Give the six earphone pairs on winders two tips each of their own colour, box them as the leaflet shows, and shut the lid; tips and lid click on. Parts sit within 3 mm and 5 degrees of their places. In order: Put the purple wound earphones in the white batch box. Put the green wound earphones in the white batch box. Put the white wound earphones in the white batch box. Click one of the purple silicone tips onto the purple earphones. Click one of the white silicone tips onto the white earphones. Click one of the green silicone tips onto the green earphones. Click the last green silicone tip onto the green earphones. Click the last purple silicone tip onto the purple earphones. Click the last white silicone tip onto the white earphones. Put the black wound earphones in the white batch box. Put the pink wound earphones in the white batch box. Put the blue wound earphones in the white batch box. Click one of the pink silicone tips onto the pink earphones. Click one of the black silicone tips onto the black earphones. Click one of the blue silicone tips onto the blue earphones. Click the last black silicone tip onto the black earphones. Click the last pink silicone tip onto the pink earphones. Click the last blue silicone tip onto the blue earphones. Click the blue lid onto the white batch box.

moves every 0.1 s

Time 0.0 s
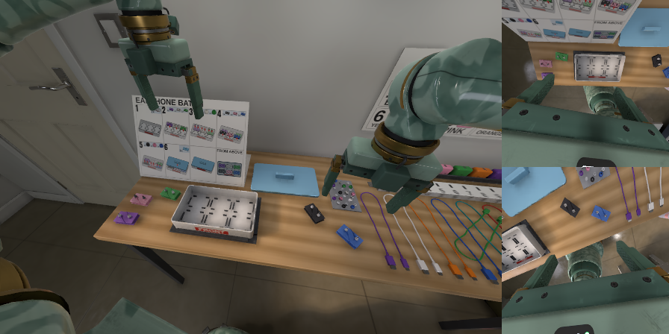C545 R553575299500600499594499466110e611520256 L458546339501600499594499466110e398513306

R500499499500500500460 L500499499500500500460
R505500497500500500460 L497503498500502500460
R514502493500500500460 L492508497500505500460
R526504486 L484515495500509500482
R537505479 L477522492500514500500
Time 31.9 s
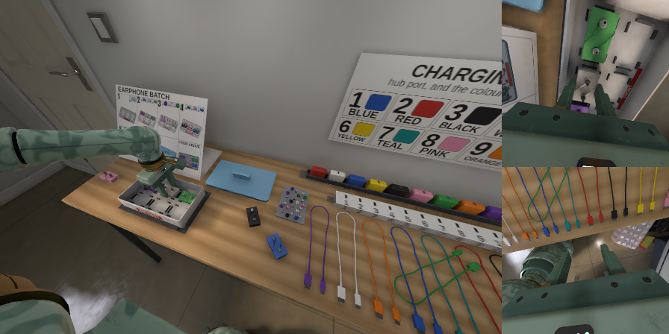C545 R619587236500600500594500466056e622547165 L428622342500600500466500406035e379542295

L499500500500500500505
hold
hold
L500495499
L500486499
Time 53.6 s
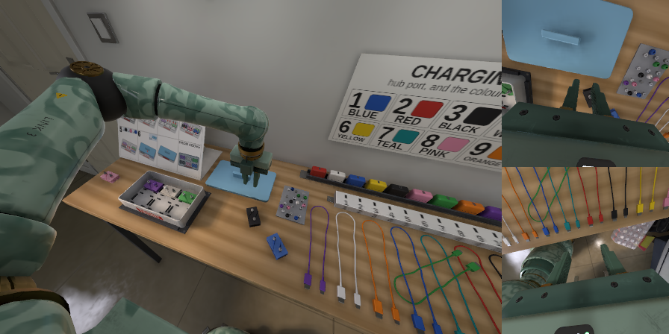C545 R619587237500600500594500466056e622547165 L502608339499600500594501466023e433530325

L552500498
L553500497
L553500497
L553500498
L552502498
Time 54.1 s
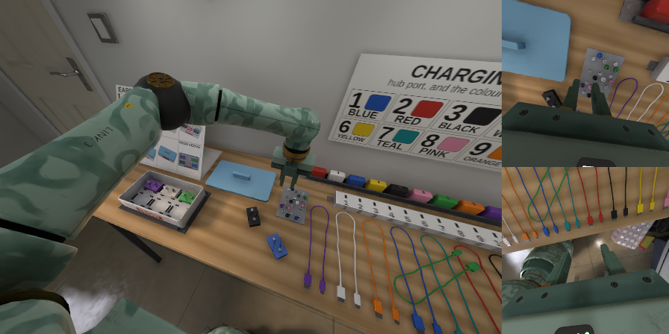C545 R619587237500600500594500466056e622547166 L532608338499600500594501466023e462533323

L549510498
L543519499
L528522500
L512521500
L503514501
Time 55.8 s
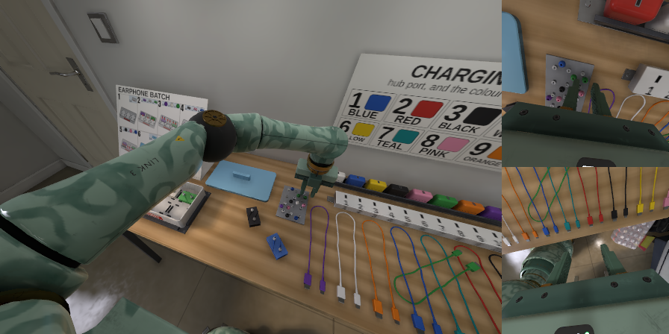C545 R619588237500600500594500466056e622547166 L548620337500600500593500464021e482546315

L500511499
L500510499e503503499
L500507499
L500504500
hold
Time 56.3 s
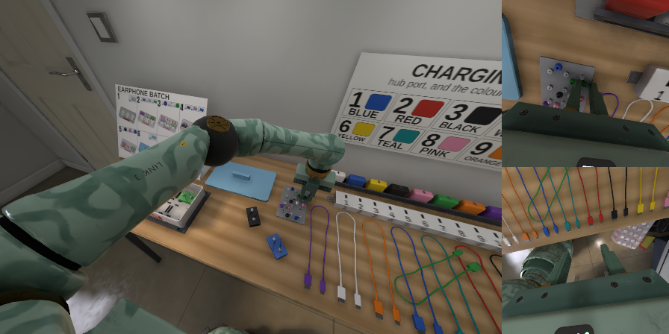C545 R619587236500600500594500466056e622547165 L547624337500600500593500463016e483548314

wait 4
L500499499
hold
hold
L500499499500500500492
hold
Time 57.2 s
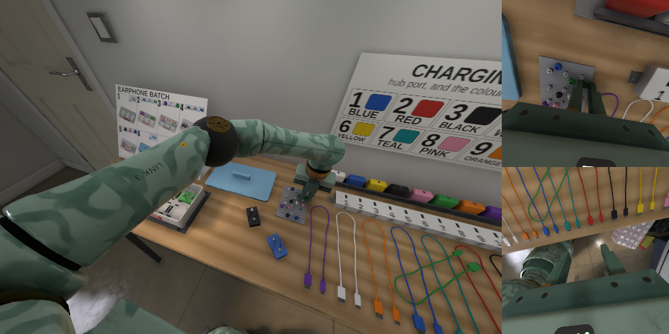C545 R619587236500600500594500466056e622547165 L548624337500600500593500463011e483548314

L500500500
L500500500500500500496
hold
hold
L499498500
L499489500
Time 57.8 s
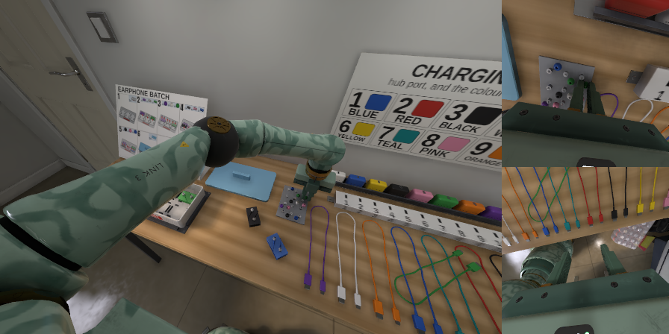C545 R619587236500600500594500466056e622547165 L548624337500600500593500463008e483548314

L498479500
L489469500
L477463500
L463470500
L452483500
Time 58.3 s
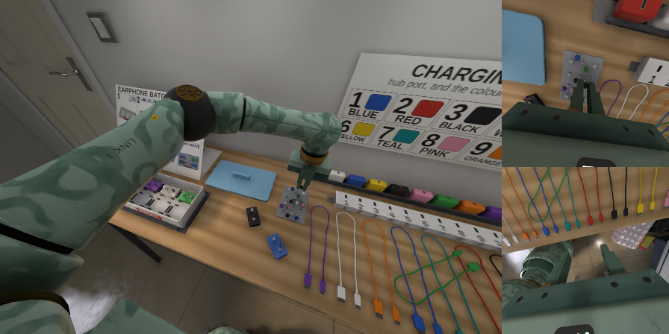C545 R619587236500600500594500466056e622547165 L538609337500600501593500463008e470536320

L447493500499499500500e449482513
L445498500e449486509
L445500499e449493506
L445501499
L445501500499499501500
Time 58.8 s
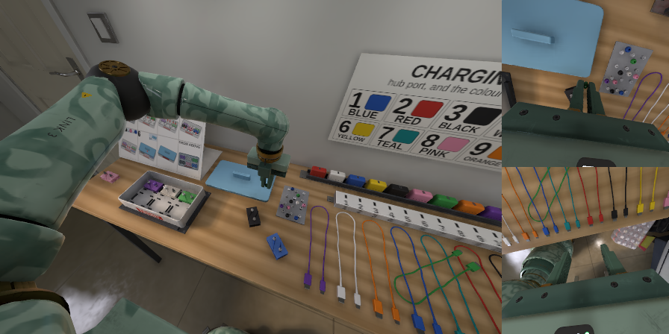C545 R619587237500600500594500466056e622547165 L509608337501600500593499464008e441530325

L444500500
L444500500
L444500500
L444500500500499501500
L445500499
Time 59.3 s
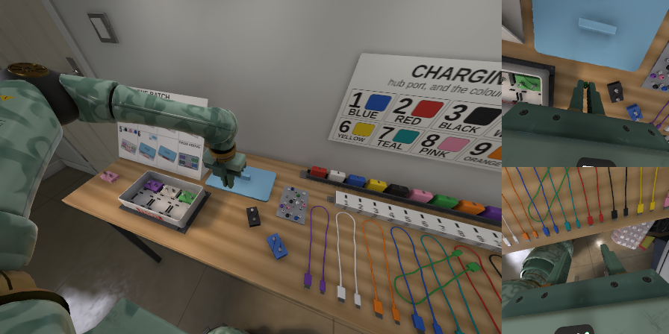C545 R619587237500600500594500466056e622547165 L479608337501600500594499465008e412530319

L445500499
L445501500
L445501500
L449501500499499501500
L459502500
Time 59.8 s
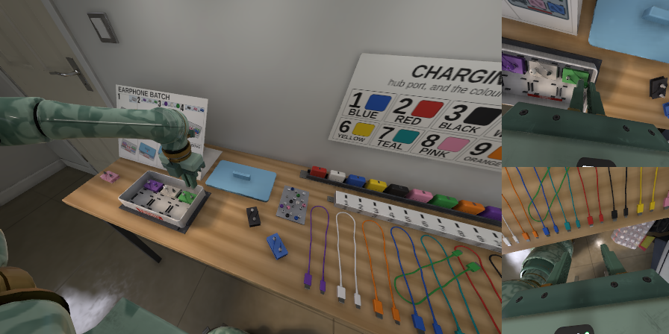C545 R619587237500600500594500466056e622547165 L450608337501600500594499466008e388534304

L472503499
L485502500
hold
hold
L500500499
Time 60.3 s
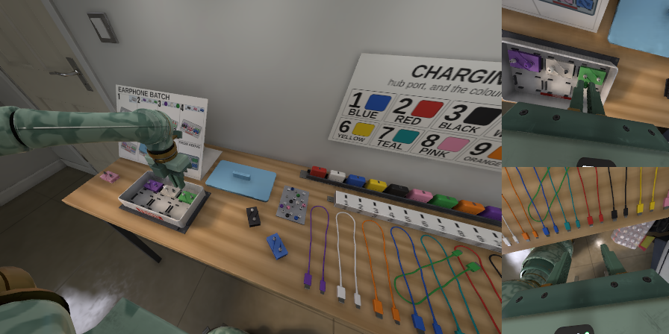C545 R619587237500600500594500466056e622547165 L442609337500600499594499466008e383536299

L500501499
L499509499
L499516499
L500516499
L500512498501500500500
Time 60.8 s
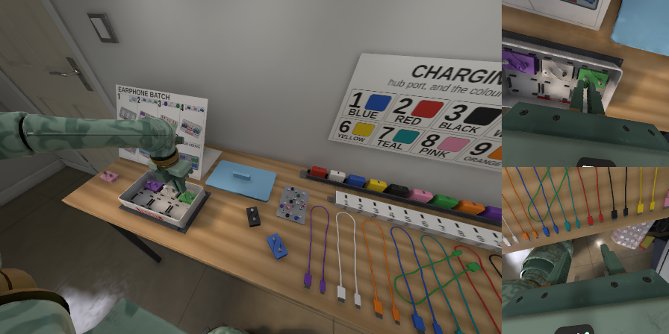C545 R619587237500600500594500466056e622547165 L442614336500600499594500466008e384538300

L500508498
L500505500
L500504501500500500504
L500504500
L500504500
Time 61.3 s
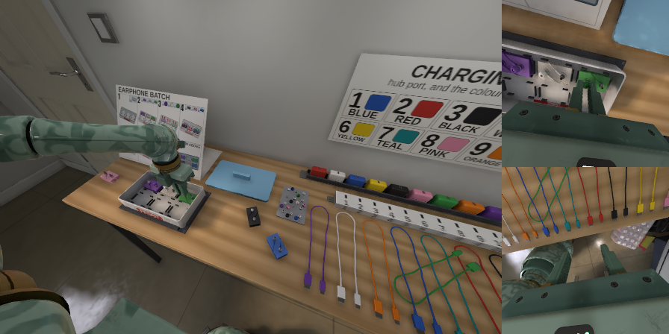C545 R619587237500600500594500466056e622547166 L442617336500600500594500466011e384539301

L500504500500500500490
L500504500
L500504500
hold
hold
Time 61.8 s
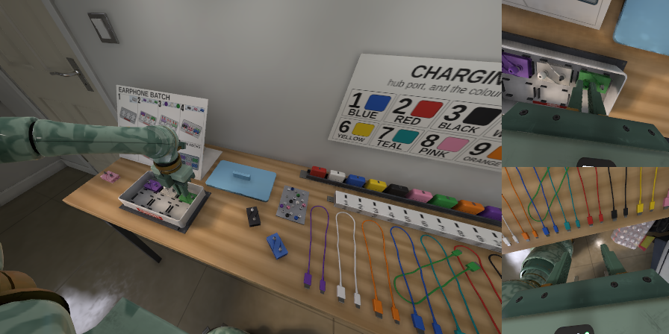C545 R619587237500600500594500466056e622547166 L442618337500600500594500466011e384539301

L500500500
hold
hold
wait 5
L500500500500500500510
L500500500500500500507
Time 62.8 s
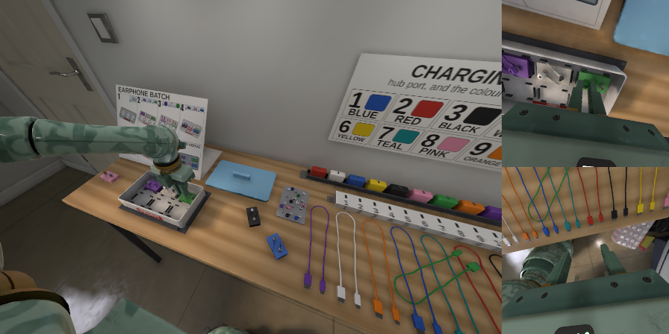C545 R619587237500600500594500466056e622547165 L442618336500600500594500466013e384539301

hold
hold
hold
L500495499
L499488499
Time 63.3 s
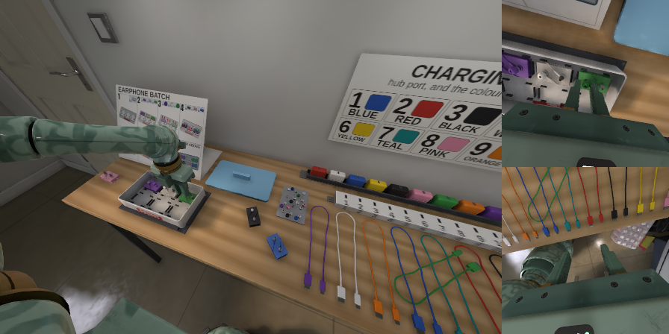C545 R619587237500600500594500466056e622547165 L442618336500600500594500466018e384539301

L508480500
L523476500
L537480501
L547489501500500500504
L552496501
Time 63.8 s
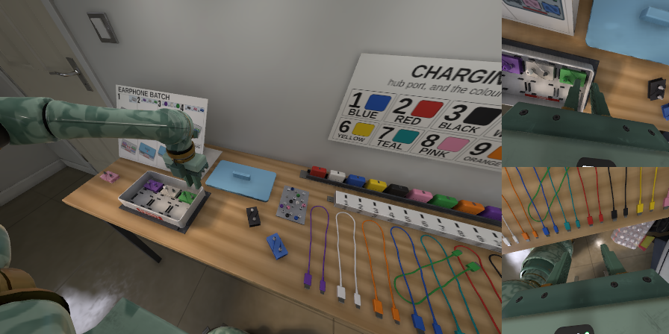C545 R619587237500600500594500466056e622547165 L457608337500600500594500466022e394534309

L553500501
L553500501e547492525
L552500501
L553499501
L553500501500501499500
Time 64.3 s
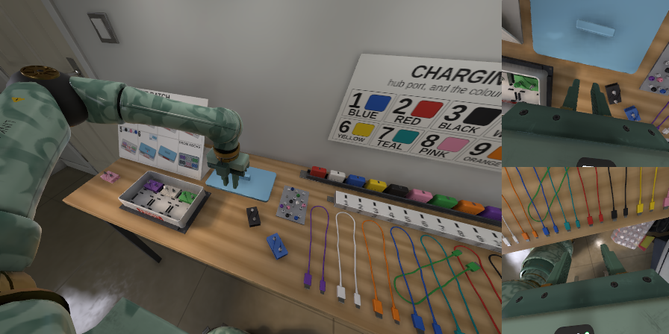C545 R619588237500600500594500466056e622547166 L486608338499600500594501466022e420531322

L553500501
L553500501
L552500501
L553500501
L552500502
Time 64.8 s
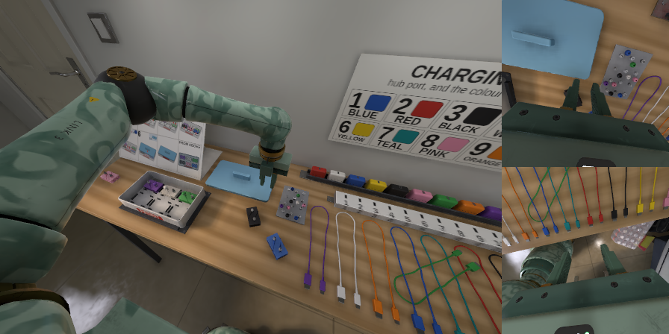C545 R619588237500600500594500466056e622547166 L516608338499600500594501465022e449532325

L552501502
L550508502
L545518501
L531523501
L515523501
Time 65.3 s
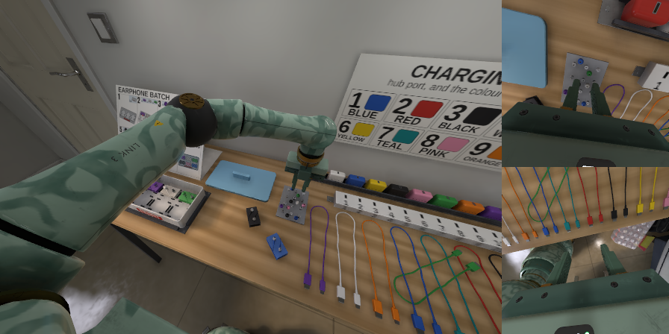C545 R619588237500600500594500466056e622547166 L540615339499600499594501465022e474541319

L505516502
hold
L499501500
L499500500
L499500501500500500496
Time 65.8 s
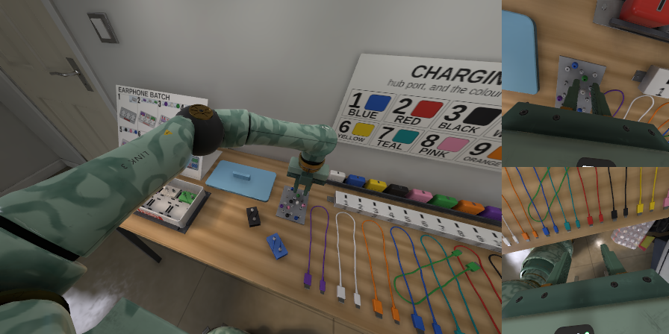C545 R619588237500600500594500466056e622547166 L542619339500600500594500465022e476544318

L499503500
L499508500
L499511501
L499511500
L499509499
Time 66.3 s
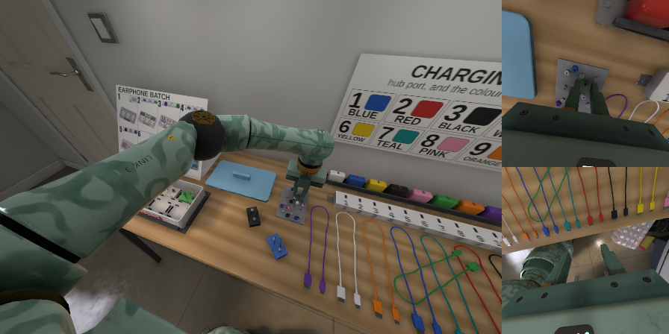C545 R619588237500600500594500466056e622547165 L541623339500600500594500465018e476547317

L500505500
L500502500
hold
hold
L499500500500500500489
